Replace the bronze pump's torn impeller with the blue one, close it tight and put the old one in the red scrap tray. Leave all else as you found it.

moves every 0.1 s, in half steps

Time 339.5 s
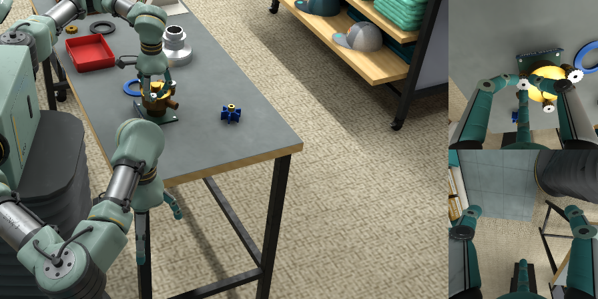C540 R466744471500600500497500600142t500418647i571541647m429541647e444706408 L458765621500600500429500570019t500518646i515492645m484491646e406711668

L500494500501550498500t500502500i501499500m499499500
L500492500501598498500i501499500m498499500
L500494500500634500500
L498494499500648500500
L497496498502652501500
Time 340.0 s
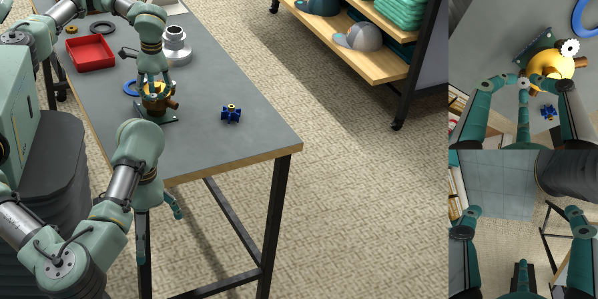C540 R467744471500600500497500600142t500418647i571541647m429541647e444706408 L458764621500600500487500599024t500521646i517490646m482490646e406710668

L497498498502654501500i500501499
L498498499502654501500i499502499e503486499
L498498499500654500500
L498498499500652500500
L498498499500652500500i499502499
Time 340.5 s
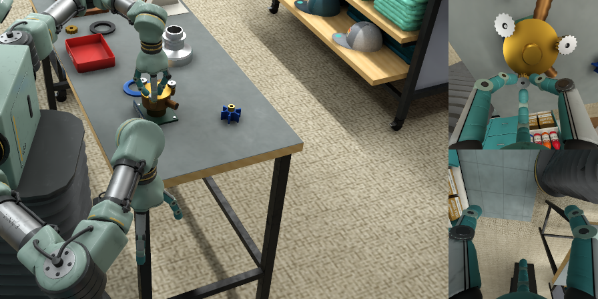C540 R466744471500600500497500600142t500418647i571541647m429541647e444706408 L458764621500600500583500556024t500520646i517490646m482490646e406708668

L498498499501654498500
L498498499501654498500
L498496499501654498500e501486498
L498496499502652501500
L498496499502654501500
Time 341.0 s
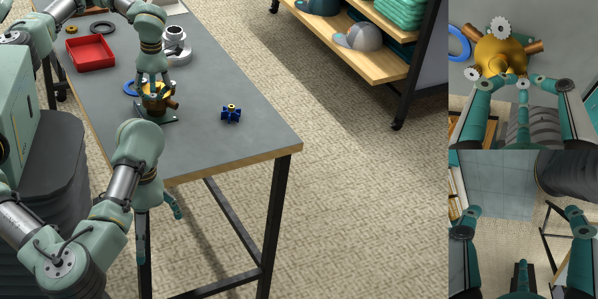C540 R466745471500600500497500600142t500418647i571541647m429541647e444706408 L458764621500600500592500460024t500520646i517491645m482490646e405706668

L498498499502654501500
L498498499500654500500
L498498499500654500500
L498496499500652500500
L498498499500652500500e504488498
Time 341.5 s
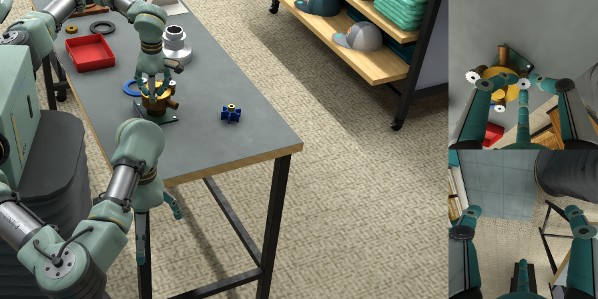C540 R466744471500600500497500600142t500418647i571541647m429541647e444706408 L458764621500600500493500400024t500520646i517492645m481490646e405704668

L497500498500652500500
L498502499500646500500t500497501i499500502m503501501
L497502498500604500500t500496501i502498502m504501501
L498500499500548500500t500496500m504502500
L498500499500470500500t500498499i498501499m503501498
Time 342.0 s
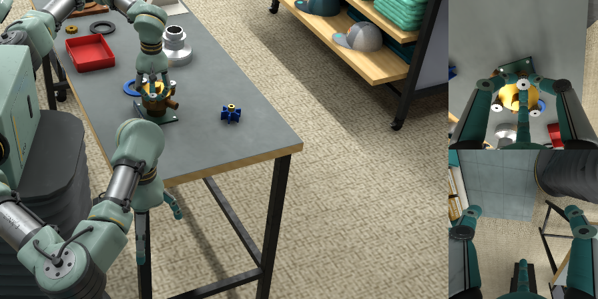C540 R466744471500600500497500600142t500418647i571541647m429541647e444706408 L458765621500600500419500441023t500519647i518490647m483491648e405703668

L500500500500408500500t500494496i492504496m509504495
L498498499500368500500t500492496i489506495m511506494e505506499
L498498499500352500500t500494497i492504497m508506496
L498496499501348498500t500493497i491504496m508507496
L498496499500346500500t500492497i490504496m509508495
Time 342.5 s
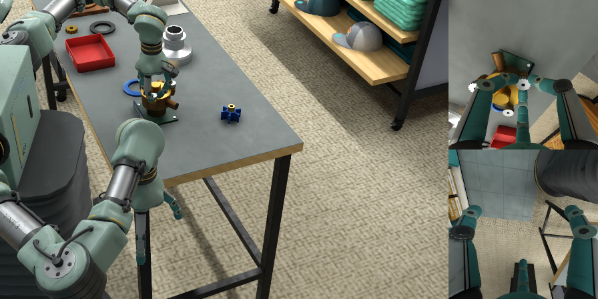C540 R467745471500600500497500600142t500418647i571541647m429541647e444706408 L458765621500600500490500401020t500518646i516492646m484490646e405704668

L498496499500346500500t500491496i489505495m511509494e502504501
L498496499498346499500t500490495i488506494m512509493
L498496499500346500500
L498498499500346500500
L498496499500346500500
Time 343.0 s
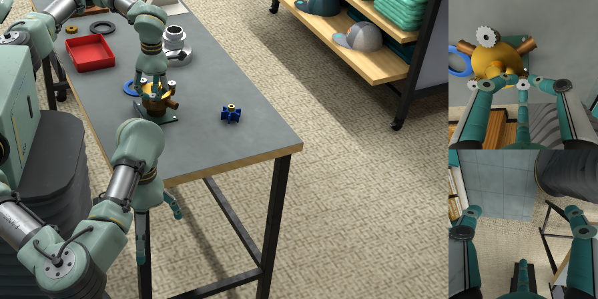C540 R466744471500600500497500600142t500418647i571541647m429541647e444706408 L458765621500600500585500447019t500517646i515492646m484491646e405706668

L498496499500346500500
L499496497500346500500
L499496497500346500500e505502499
L499496497500348500500i487506494m511510494
L499496497501348498500
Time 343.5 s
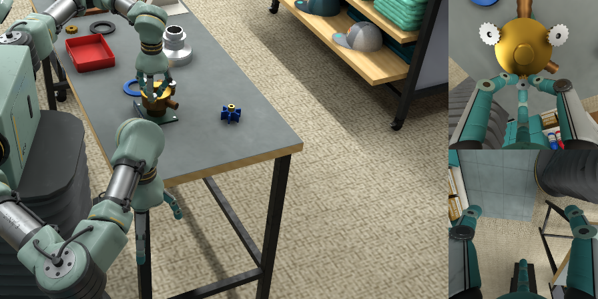C540 R466744471500600500497500600142t500418647i571541647m429541647e444706408 L458765621500600500585500553019t500517646i516492646m485490646e406708668

L499496497501348498500
L499498497498346499500
L499496497498346499500
L498496499498346499500
L498494499500346500500
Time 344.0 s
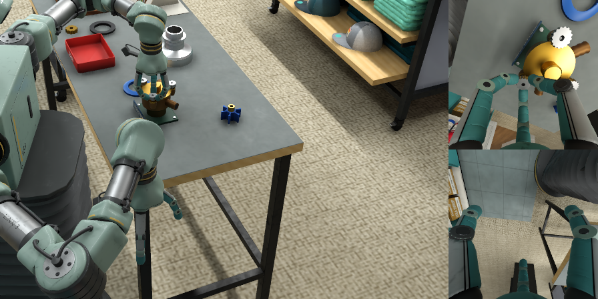C540 R466744471500600500497500600142t500418647i571541647m429541647e444706408 L458765621500600500490500599019t500518646i516492646m485491646e406710668

L498490499500354500500
L498490499500396500500
L498492499500444500500e504498500
L498496499e505496499
Lt500490496i489507494m512509493e505496499
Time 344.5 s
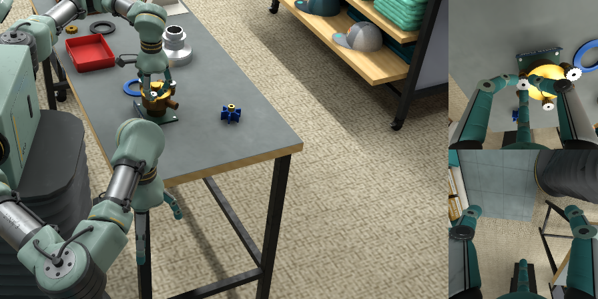C540 R467744471500600500497500600142t500418647i571541647m429541647e444705408 L458764621500600500429500571019t500518646i515491646m484492646e406711668

hold
hold
L498488499
L500480500
L507468504
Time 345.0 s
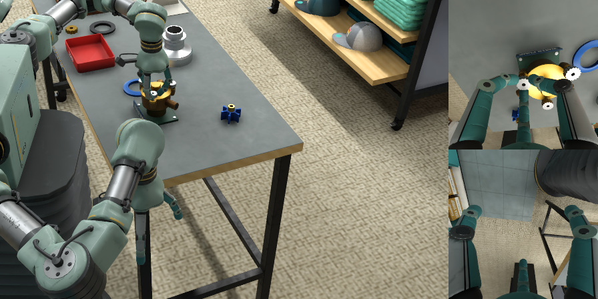C540 R467745471500600500497500600142t500418647i571541647m429541647e444705407 L458763621500600500429500570019t500518646i515492646m484492646e406711668

L516464512500506500500
L537468528500542500500e516480493
L557478542500582500500e521476491
L574486556501612498500
L583492561501624498500
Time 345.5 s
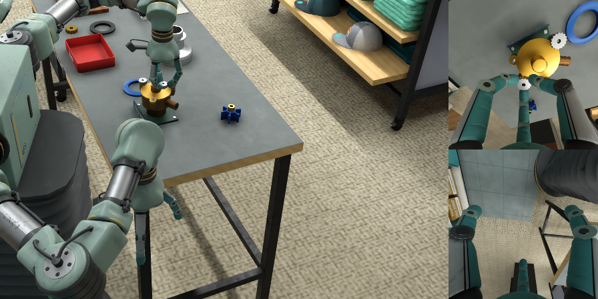C540 R466745471500600500497500600142t500418647i571541647m429541647e444706408 L467758627500600499459500591019t500518646i515492646m484492646e409707667

L587494566503628499500i490507494
L587496566503628499500
L587500566503628499500
L585508565501630498500
L584522562501634498500
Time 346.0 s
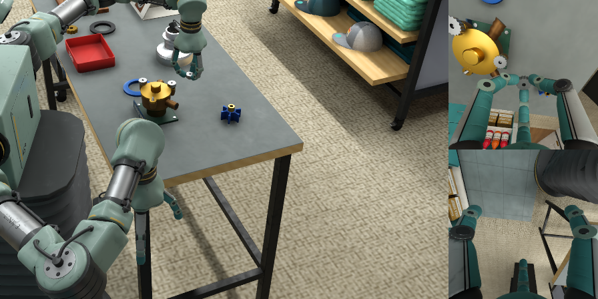C540 R467744471500600500497500600142t500418647i571541647m429541647e444706408 L486758641500600499548501588019t500518646i515492645m484492646e418703663

L573550553501638498500
L557580542503642499500
L533600526503646499500
L515602513501648498500
L502590504501648498500
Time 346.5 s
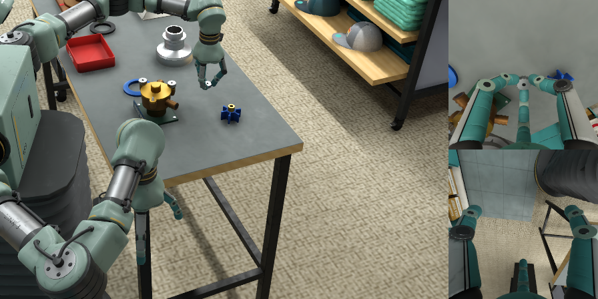C540 R467745471500600500497500600142t500418647i571541647m429541647e444706407 L497774650499600500600501504019t500518646i515492645m484492646e427708658

L498576499501642498500
L498558496501604498500
L498542496500558500500t500489495i491507495
L498524499
Lt500492497i495504498m508506496
